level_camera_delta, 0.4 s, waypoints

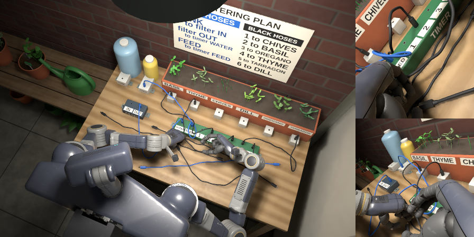R 97 1351 493, -86 51 -5, -6 0 100, 28, tips 15 25 124, 23 68 125, 6 69 125, -10 40 66, -21 39 60. L -26 1494 554, 0 100 0, -74 0 -68, 10, tips 17 -29 107, 18 -65 108, 6 -44 75, -10 -40 66, -21 -39 59. Base. Camera 2372, -1 91 42, 100 2 0

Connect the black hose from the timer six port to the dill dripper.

Rt500500500i500500500m500500500r500500500l500500500 L500533500499500500501t500500500i500501500m500501500r500500500l500500500 B500500500
